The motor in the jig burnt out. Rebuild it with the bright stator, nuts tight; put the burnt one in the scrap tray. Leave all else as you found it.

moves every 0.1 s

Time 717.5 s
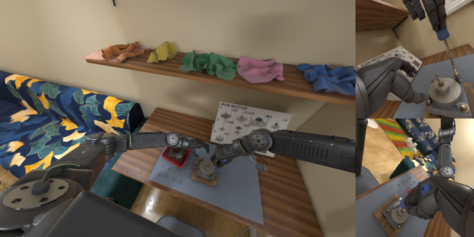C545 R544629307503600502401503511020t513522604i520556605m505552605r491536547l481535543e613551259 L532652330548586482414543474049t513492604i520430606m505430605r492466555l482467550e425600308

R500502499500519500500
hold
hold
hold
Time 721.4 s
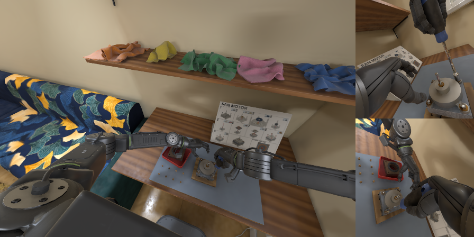C545 R545629307503600499466502594020t511522604i520556605m505553605r491536547l481535543e617564253 L531652330548586482413543474049t513492604i520430606m505430605r492466555l482467550e425600308

R500499499500514500500t504523493i498485495e496502507
R500499499501514500500
R500499499501511499500
hold
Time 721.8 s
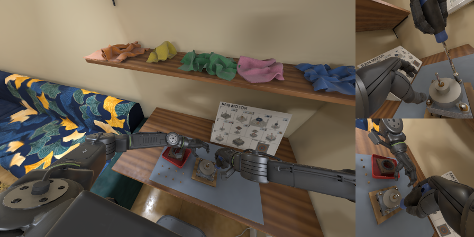C545 R545629307503600499481502598020t511522605i521556605m505553605r491536547l481535543e615565254 L531652330548586482413543474049t513492604i520430606m505430605r492466555l482467550e425600308

hold
hold
R499499499500500500500
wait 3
R500499499500503500500t505523492m499494498
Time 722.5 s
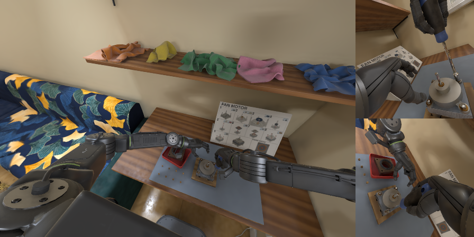C545 R545629307503600499483502598020t511522605i521556605m505553605r491536547l481535543e615566255 L531652330548586482413543474049t513492604i520430606m505430605r492466555l482467550e425600308

R500499499500506500500
R500499499501509500500
R500499499501509500500
R500499499501507500500
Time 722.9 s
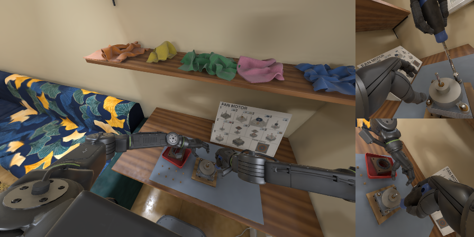C545 R545629307503600499490501600020t511522604i521556605m504553605r491536547l481535543e614567256 L531652330548586482413543474049t513492604i520430606m505430605r492466555l482467550e425600308

hold
Rt506523492
R500499499500501499500
hold
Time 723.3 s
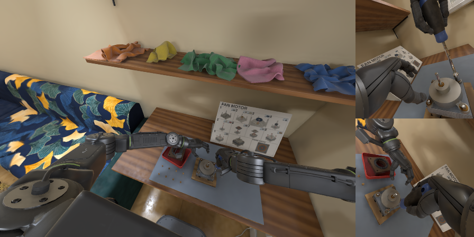C545 R545629307503600499494501600020t512522604i521556605m504553605r491536547l481535543e614567256 L531652330548586482413543474049t513492604i520430606m505430605r492466555l482467550e425600308

hold
hold
R500499499501503500500
R500499499501505500500
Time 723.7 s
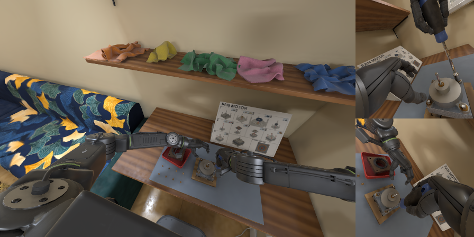C545 R545629307503600499495502600020t512522604i521556605m504552605r491536547l481535543e614567256 L531652330548586482413543474049t513492604i520430606m505430605r492466555l482467550e425600308

R500499499501507500500
R500499499500507500500
R499499499t507523492i497484494
R499499499500503499500
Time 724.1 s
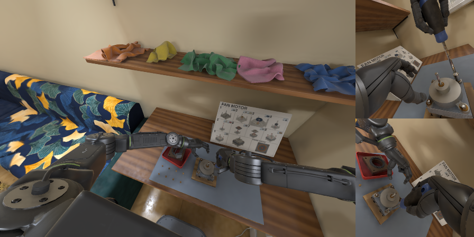C545 R545629307502600498501502600020t512522605i521556605m504552605r491536547l481535543e613568257 L531652330548586482413543474049t513492604i520430606m505430605r492466555l482467550e425600308

hold
hold
hold
R500499499501503500500e499497503
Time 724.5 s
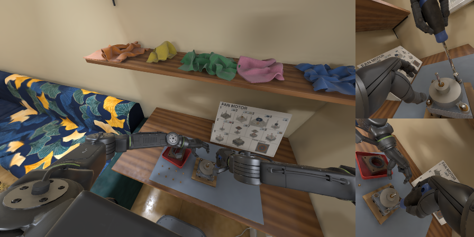C545 R545629307503600498502502600020t512522605i521556605m504552605r491536547l481535543e613568258 L531652330548586482413543474049t513492604i520430606m505430605r492466555l482467550e425600308

R500499499501504500500e498494505
R500499499500506500500e497493507
R500499499500506500500
Re498495505
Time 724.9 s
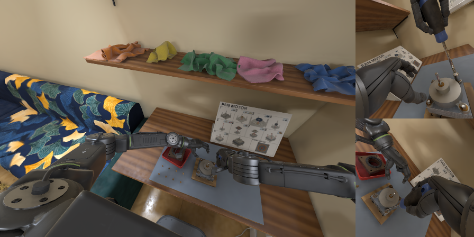C545 R545629307503600498508502600019t512522605i521556605m504552605r491536547l481535543e612567259 L531652330548586482413543474049t513492604i520430606m505430605r492466555l482467550e425600308

hold
hold
hold
hold
R499499499500492500500t507522493m500496499
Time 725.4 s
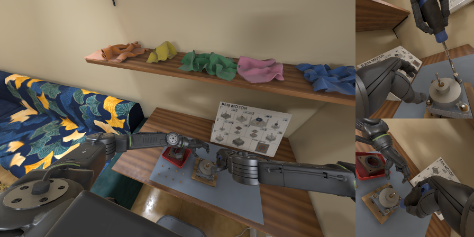C545 R545629307503600498509502600019t512522605i521556605m504552605r491536547l481535543e612566260 L531652330548586482413543474049t513492604i520430606m505430605r492466555l482467550e425600308

R499499500500484500500
R499498500500478500500t507520493i496485495
R499498499500478500500
R499497499501481500500t505520494i497485495m501497499
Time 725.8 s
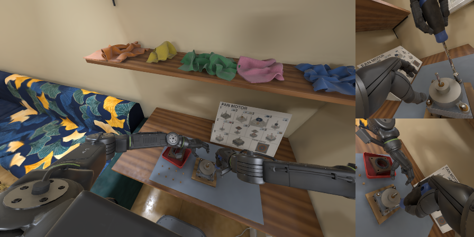C545 R545629307503600498489502599020t515522605i520556606m504552605r491536547l481535543e614564257 L531652330548586482413543474049t513492604i520430606m505430605r492466555l482467550e425600308

R499496499501485500500t503519494m501498499
R500495499501489500500t501519494
R500496499500493500500t500519494
hold
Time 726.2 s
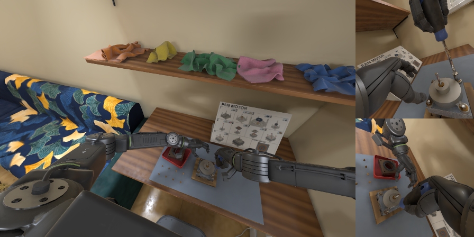C545 R545628307504600500474501597020t516522605i520556606m505552605r491536547l481535543e616562255 L531652330548586482413543474049t513492604i520430606m505430605r492466555l482467550e425600308

hold
hold
Rt500518495
R499499499
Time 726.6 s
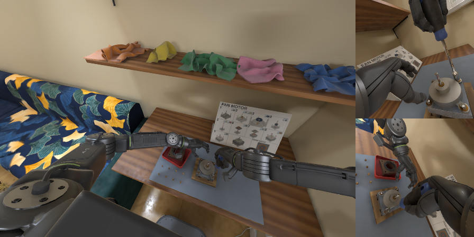C545 R545628307504600499473501596020t515522605i520556606m505552605r491536547l481535543e616562254 L531652330548586482413543474049t513492604i520430606m505430605r492466555l482467550e425600308

hold
R499498499t501517495i498487496m500498499
R500497499t501516495
R500495499500499500500i498488496m500499499e500493501
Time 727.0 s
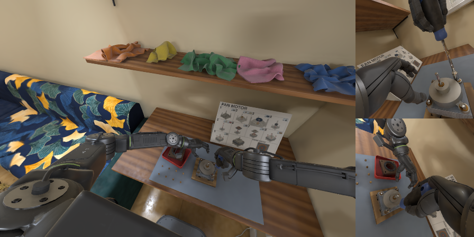C545 R545628307504600499473501596020t514522605i521556606m505553605r491536547l481535543e616562255 L531652330548586482413543474049t513492604i520430606m505430605r492466555l482467550e425600308

R500494499t501515496
R499492499
R499491498t501514496
R499492499
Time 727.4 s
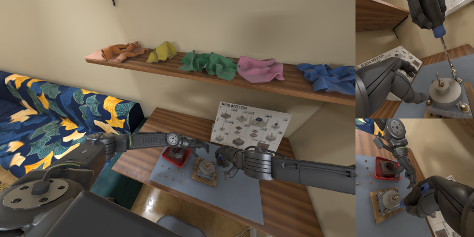C545 R545626307503600499472502596020t513522605i521556605m505553605r491536547l481535543e616559255 L531652330548586482413543474049t513492604i520430606m505430605r492466555l482467550e425600308

hold
hold
hold
hold
R499500498499491500500
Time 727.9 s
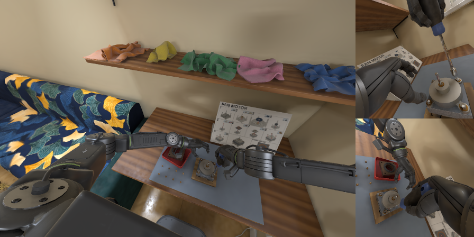C545 R545625307504600499472502596021t513522605i521556605m505553605r491536547l481535543e616559255 L531652330548586482413543474049t513492604i520430606m505430605r492466555l482467550e425600308

R498501498499480500500
R498503497499465500500
R498504497499455500500e500474499
R498504498499450501500e495464507
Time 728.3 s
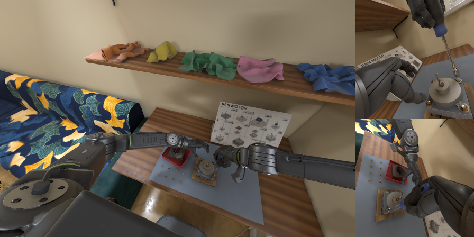C545 R544626306505600499444504583021t513522604i521556605m505553605r491536547l481535543e617555253 L531652330548586482413543474049t513492604i520430606m505430605r492466555l482467550e425600308

R499502500500450501500e490465513
R500500501501454501500e491483512
R500499502501459501500
R499498500501474501500
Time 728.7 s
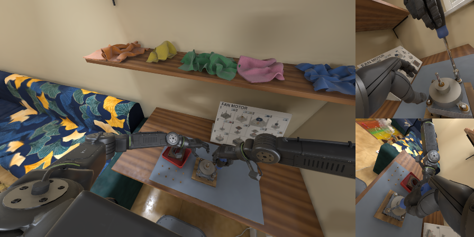C545 R544627306505600501410504543021t513522604i521556605m505553605r491536547l481535543e615547256 L531652330548586482414543474049t513492604i520430606m505430605r492466555l482467550e425599308

R499499499501493501500
R499500498500504501500t500514497e501501499
R499500499500506500500e501501499
hold
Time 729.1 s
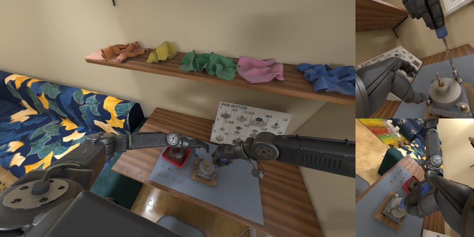C545 R544627307504600501408503538021t512522605i521556605m505553605r491536547l481535543e615548256 L531652330548586482413543474049t513492604i520430606m505430605r492466555l482467550e425600308

R499499499
hold
hold
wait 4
R498501499t502516495i497487496m501497499
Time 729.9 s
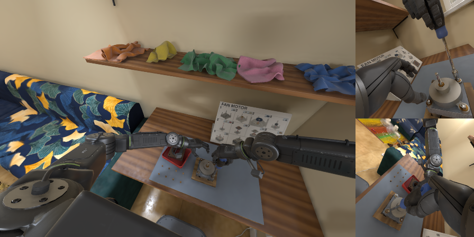C545 R544627307504600501408503539021t512522605i521556605m505553605r491536547l481535543e615548256 L531652330548586482413543474049t513492604i520430606m505430605r492466555l482467550e425600308

R497503499500501501500t503522493i497484495m501494498
R498504499t503522492
R499503499500502501500t503523492i497483494m500493498
R499503498500503500500
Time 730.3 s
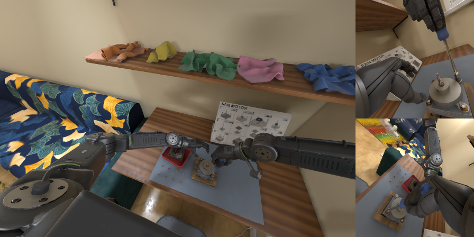C545 R543628307503600501408502540020t512522605i520556605m505553605r491536547l481535543e615549257 L531652330548586482413543474049t513492604i520430606m505430605r492466555l482467550e425600308

R499503498
R499502498501502500500
hold
hold
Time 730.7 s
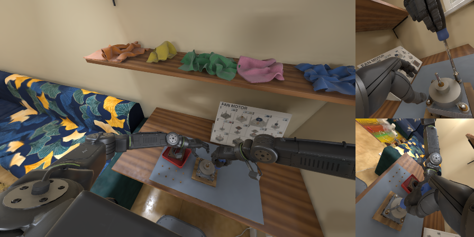C545 R543628307503600502409502542019t512522605i519556605m505552605r491536547l481535543e615549257 L531652330548586482413543474049t513492604i520430606m505430605r492466555l482467550e425600309

hold
hold
R501502499500503500500
R502502499500506500500e502506497
R502502499500508500500
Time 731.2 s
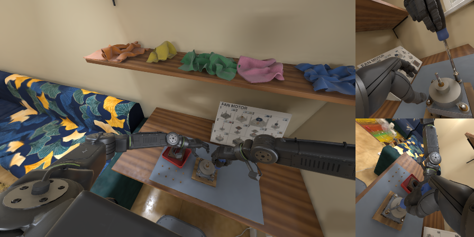C545 R544628307503600502410502545019t512522605i519556605m505552605r491536547l481535543e615549256 L532652330548586482414543474049t513492604i520430606m505430605r492466555l482467550e425600309

R502502499500509500500
Re502508497
R500501499
hold
